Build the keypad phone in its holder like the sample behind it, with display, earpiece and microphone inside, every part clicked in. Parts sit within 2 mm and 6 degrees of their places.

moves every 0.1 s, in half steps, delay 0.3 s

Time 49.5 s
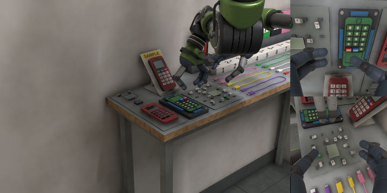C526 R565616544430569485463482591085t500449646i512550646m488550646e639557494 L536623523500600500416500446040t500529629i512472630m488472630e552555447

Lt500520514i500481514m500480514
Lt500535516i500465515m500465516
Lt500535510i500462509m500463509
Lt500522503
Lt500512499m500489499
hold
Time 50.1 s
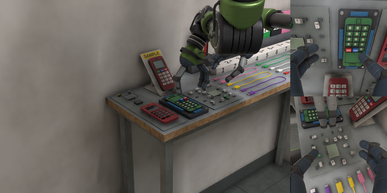C526 R565616544430569485463482591085t500449646i512550646m488550646e639557494 L536623523500600499416500446096t500557646i512444647m488444647e552555447

Li500499500
Lt500496500i500504500m500505500
L494496494502500500500t500488500i500512500m500512500
L486494492t500488500m500512500
L476494492504500500500t500489500i500510500m500511500
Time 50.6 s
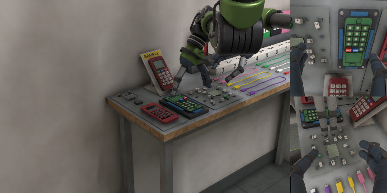C526 R565616544430569485463482591085t500449646i512550646m488550646e639557494 L536623523500600499416500446126t500575645i512426647m488426646e552555447

L470494496t500489500i500511500m500511500
L466496500504498500500t500489500i500511500m500511500
L466496504504498500500t500490500i500511500m500511500
L464496506504498500500t500490500i500511500m500511500
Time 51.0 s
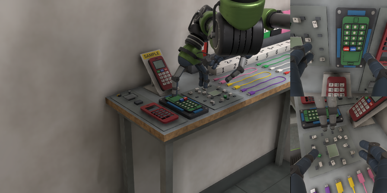C526 R565616544430569485463482591085t500449646i512550646m488550646e639557494 L534622523500600501416500446105t500561646i512439647m488440647e551555446

L464496506t500489500i500511500m500512500
L464498506504498500500t500489500i500511500m500512500
L466498506504498500500t500489500i500511500m500512500
L466498508504498500500t500488500i500512500m500512500
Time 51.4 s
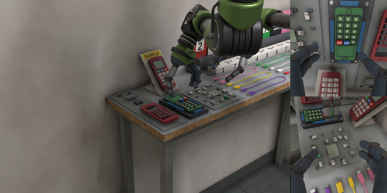C526 R565616544430569485463482591085t500449646i512550646m488550646e639557495 L528621523500600503416502445078t500549646i512452647m488454647e550555446

L466498510504500500500t500488500i500512500m500512500
L466500510504500500500t500487500i500513500m500513500
L466500510504500500500t500487500i500513500m500513500
L466500510504498500500t500488500i500513500m500508500
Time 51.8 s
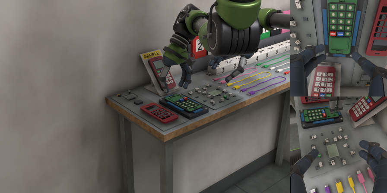C526 R565616544430569485463482591085t500449646i512550646m488550646e639557494 L521621525501600505417503444047t500533646i512468647m488470647e548555447

L466500510504498500500t500487495i500510497m500510497
L466500512504498500500t500496499i500504499m500504499
L466500512504498500500t500490496i500508497m500508497
L468500512506498500500t500481491i500516494m500515494
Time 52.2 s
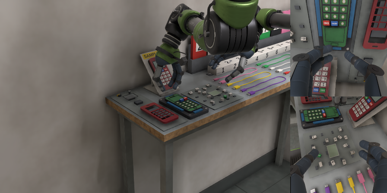C526 R565616544430569485463482591085t500449646i512550646m488550646e639557494 L515621527501600507417505444020t500519646i512481647m488482647e547555449

L468500512t500499500i500502500m500502500
L468500512504500500500t500510505i500494503m500494503
L466500512504500502500
L466502512504498500500
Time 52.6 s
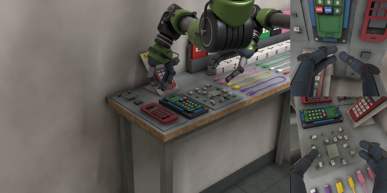C526 R565616544430569485463482591085t500449646i512550646m488550646e639557494 L509622529501600509418506443000t500505641i512492644m488492643e545554451

L468502514504498500500
L468502514504498500500t500501500
L468502514
L468502514504498500500
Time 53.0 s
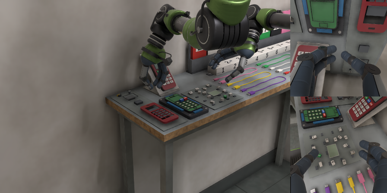C526 R565616544430569485463482591085t500449646i512550646m488550646e639557494 L503622532501599512418507443010t500514646i512487646m488487646e543553454

L468502512504498500500
L468502514506498500500
L468504514
L468504514504500502500
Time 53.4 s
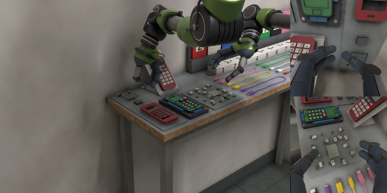C526 R565616544430569485463482591085t500449646i512550646m488550646e639557494 L497623535501599514419509442011t500515646i512486647m488487646e541552457

L470504516504500502500
L470504516504498500500
L470504516504498500500
L470504518504498500500
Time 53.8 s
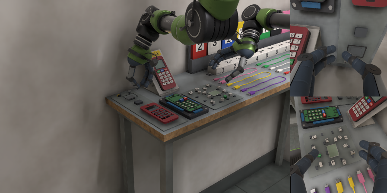C526 R565616544430569485463482591085t500449646i512550646m488550646e639557494 L492623537501599516419510442012t500515646i512486647m488487646e538550460

L472506516504498500500
L470506518
L472508516504498500500
L476506514
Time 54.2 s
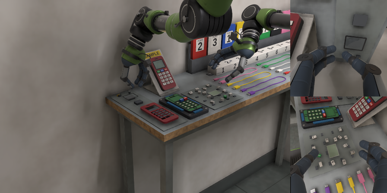C526 R565616544430569485463482591085t500449646i512550646m488550646e639557494 L486625541501598518420511441012t500515646i512486647m488487646e535548464

L486504510504500500500
L492500506
hold
hold
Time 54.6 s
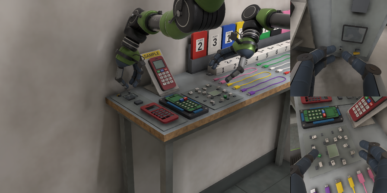C526 R565616544430569485463482591085t500449646i512550646m488550646e640557494 L481626544501598520420513441012t500515646i512486647m488487646e532546468

hold
L500510498
L500520498
L500524500
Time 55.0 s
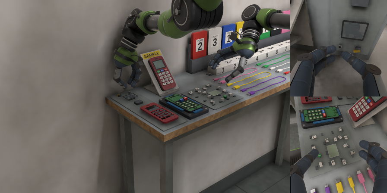C526 R565616544430569485463482591085t500449646i512550646m488550646e640557494 L480626545501598521420513441012t500515646i512486647m488487646e531545469

L502520500
L500514500
hold
L500504498
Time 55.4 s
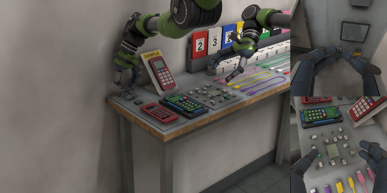C526 R565616544430569485463482591085t500449646i512550646m488550646e640557494 L480630545501598521420513441012t500515646i512486647m488487646e531544470

hold
hold
L502498498t500496500i500504500m500503500
Lt500495500i500505500m500504500
Lt500495500i500505500m500504500
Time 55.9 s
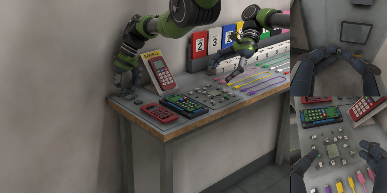C526 R565616544430569485463482591085t500449646i512550646m488550646e640557494 L480631545501598521420513441011t500515646i512486647m488487646e530544471

Lt500495500i500505500m500504500
Lt500499500i500501500m500504500
Lm500505500
Lt500498499i500502499m500500499
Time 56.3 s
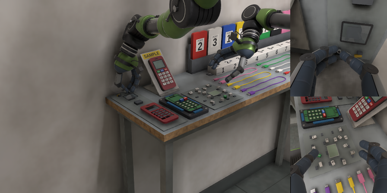C526 R565616544430569485463482591085t500449646i512550646m488550646e640557494 L480631545501598521420513441003t500510646i512490647m488490646e530544471

Lt500496499i500504499m500500499
Lm500499500
hold
L500494498
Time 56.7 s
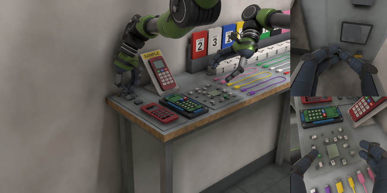C526 R565616544430569485463482591085t500449646i512550646m488550646e640557494 L480631545501598521420513441001t500510646i512491647m488494646e530544471

L500490498
L500484498
L502476498
L502472498
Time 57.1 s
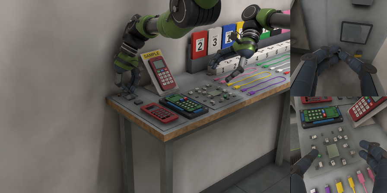C526 R565616544430569485463482591085t500449646i512550646m488550646e640557494 L480631545501598521420513441000t500509646i512491647m488493646e530544471

L502476498
hold
hold
hold
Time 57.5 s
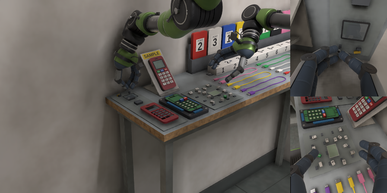C526 R565616544430569485463482591085t500449646i512550646m488550646e640557494 L480627545501598521420513441000t500509646i512491647m488493646e531545470

hold
L516496488500498500500
L532492476500496500500
L552490460500492500500
L562490454500492500500
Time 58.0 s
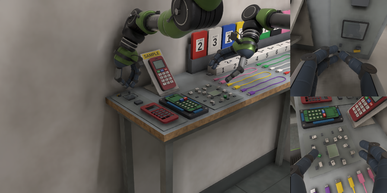C526 R565616544430569485463482591085t500449646i512550646m488550646e640557494 L480626545501598521420513441000t500509646i512491647m488493646e531545469

L570492448500490500500
L570494448500490500500
L570496448500490500500
L570496448500490500500
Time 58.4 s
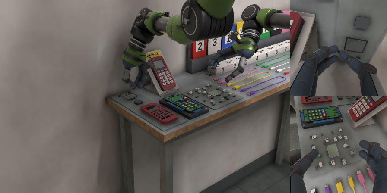C526 R565616544430569485463482591085t500449646i512550646m488550646e640557494 L490625538499598521423513437000t500509646i512491647m488493646e538551459

L570498446500492500500
L572498446500492500500
L570498446500492500500
L570500448500490500500
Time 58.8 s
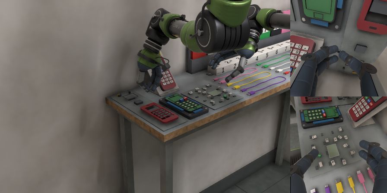C526 R565616544430569485463482591085t500449646i512550646m488550646e639557494 L503624529498598521427513433000t500509646i512491647m488493646e545555448

L570502448500490498500
L570502448500490498500
L570502448500490498500
L570504448500490500500
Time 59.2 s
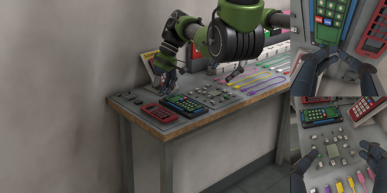C526 R565616544430569485463482591085t500449646i512550646m488550646e639557494 L515624520496598521431513429000t500509646i512491647m488493646e550557437

L570506448500492500500
L568508448498492500500
L556508456498492498500
L540508468
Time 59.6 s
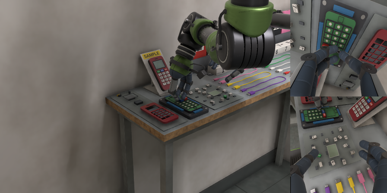C526 R565616544430569485463482591085t500449646i512550646m488550646e639557495 L526625512495598521435513425000t500509646i512491647m488493646e552557429

L522504482
hold
hold
hold
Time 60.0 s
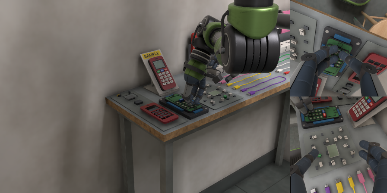C526 R565616544430569485463482591085t500449646i512550646m488550646e639557495 L535626505495598520438513423000t500509646i512491647m488493646e552557422

L502504498502500500500
L502508498
L502510498
L500508498t500499500
Li500501500
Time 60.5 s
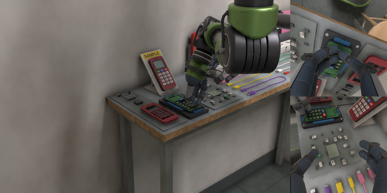C526 R565616544430569485463482591085t500449646i512550646m488550646e639557495 L536627505495598520438513423000t500509646i512491647m488493646e552557421

Lt500501500i500499500m500499500
Lt500503500i500498500m500497500
Lt500505500i500497499m500496500
Lt500506501i500495500m500495500
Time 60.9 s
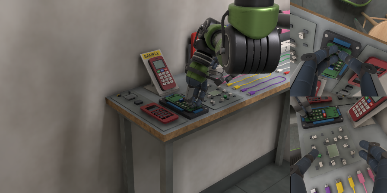C526 R565616544430569485463482591085t500449646i512550646m488550646e639557495 L536627504495598521438513423000t500508646i512490648m488493646e552557421

Lt500508501i500495500
Lt500509502i500497500
L500502498t500509502i500500499m500498501
Lt500509502
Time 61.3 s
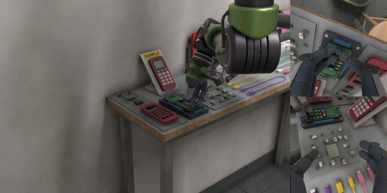C526 R565616544430569485463482591085t500449646i512550646m488550646e639557495 L536628505495598521438513423004t500509644i512487647m488489646e552557421

Lt500512502i500497500m500495501
L500496498t500522501i500488500m500487500
L500490498498502500500t500525500i500487500m500487499
L506486500492518500500t500522500
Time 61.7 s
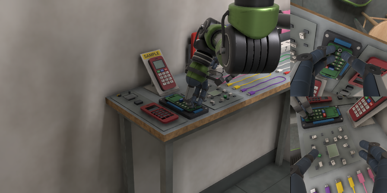C526 R565616544430569485463482591085t500449646i512550646m488550646e639557495 L536628505495598521438513423013t500515645i512485647m488485647e552557422

L514484502486538498500t500511500m500495500
L528484508476558498500t500495500
L534488510472570500500t500490500
L532490510474564502500t500490500
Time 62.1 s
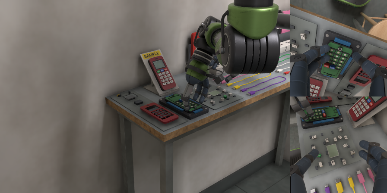C526 R565616544430569485463482591085t500449646i512550646m488550646e639557495 L536626505496598518434511426049t500539645i512473647m488474646e552557422

L526494506480548504500
L516496502488528502500
hold
hold
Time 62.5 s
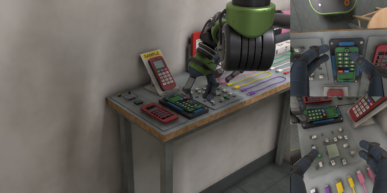C526 R565616544430569485463482591085t500449646i512550646m488550646e639557495 L542624506501600503411502455042t500531645i512472647m488472647e552557426

hold
hold
Lt500502501i500498501m500497501
Lt500513504i500487503m500486503
Lt500529504i500471503m500470503
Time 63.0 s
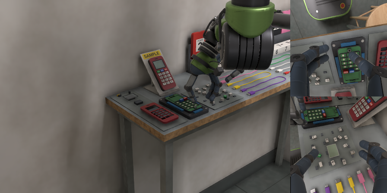C526 R565616544430569485463482591085t500449646i512550646m488550646e639557495 L543624506500600500407500463040t500529645i512472647m488472647e552557428

Lt500535500i500461499m500465500
Lt500532496i500467496m500468496
Li500481496m500481496
Li500492498
hold
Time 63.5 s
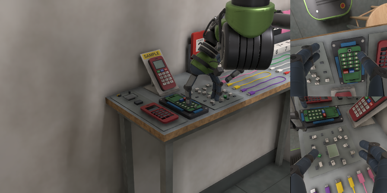C526 R565616544430569485463482591085t500449646i512550646m488550646e639557495 L543624507500600500407500462105t500561649i512439649m488440650e552557428

hold
Lt500491500i500509500m500508500
Lt500488500i500513500m500512500
Lt500489500i500511500m500511500
Lt500489500i500511500m500511500
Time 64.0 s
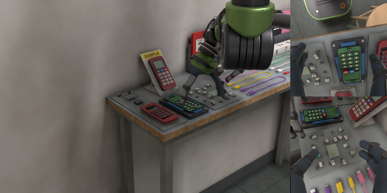C526 R565616544430569485463482591085t500449646i512550646m488550646e639557495 L543624507500600500407500462126t500575645i512426646m488427647e552557428

Lt500489500i500511500m500511500
Lt500489500i500511500m500511500
Lt500489500i500511500m500511500
Lt500489496i500512495m500511495
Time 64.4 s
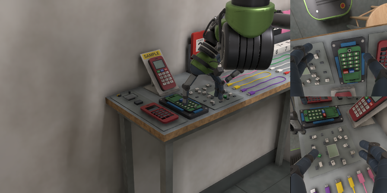C526 R565616544430569485463482591085t500449646i512550646m488550646e639557495 L543624506500600500407500462103t500561646i512440647m488441647e552557428

Lt500489492i500512491m500511491
Lt500487485i500513485m500513485
Lt500488487i500511488m500512488
Lt500493497i500501500m500502500
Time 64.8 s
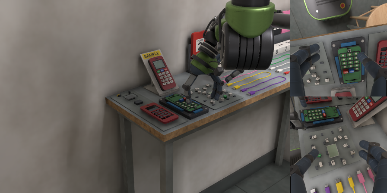C526 R565616544430569485463482591085t500449646i512550646m488550646e639557495 L543624507500600500407500462074t500546645i512455646m488455646e552557428

Lt500486495i500509497m500509497
Lt500498498i500503498m500502498
Li500501496m500501496
Lt500500498i500502498m500502498
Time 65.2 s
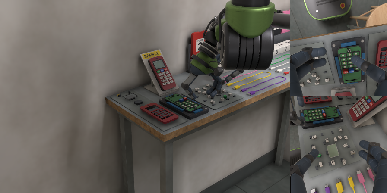C526 R565616544430569485463482591085t500449646i512550646m488550646e639557495 L543624507500600500407500462046t500532631i512469633m488469633e552557428

Lt500501500i500499500m500500499
hold
Li500499500
hold
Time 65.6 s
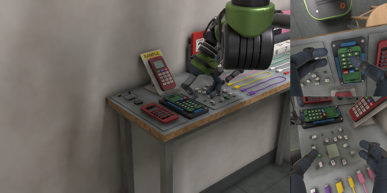C526 R565616544430569485463482591085t500449646i512550646m488550646e639557495 L543624507500600500407500462039t500528629i512472631m488472630e552557428

L502508498
L504526500
L504536500
L502532500502500500500
L502526498
L502522498
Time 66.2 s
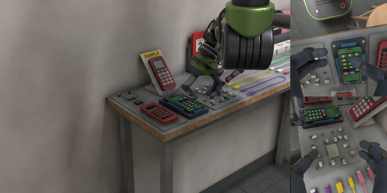C526 R565616544430569485463482591085t500449646i512550646m488550646e639557495 L543626507500600500407500463039t500529629i512472630m488472630e552557429

L502524498
L500528498
L500532498
hold
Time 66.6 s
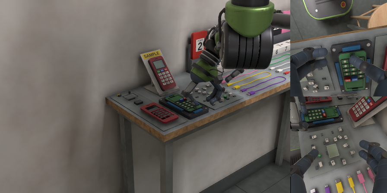C526 R565616544430569485463482591085t500449646i512550646m488550646e639557495 L543631507500600500407500462039t500528629i512472630m488472630e552557429

Lt500503504
L504524498t500504506
Lt500504507
Lt500505508
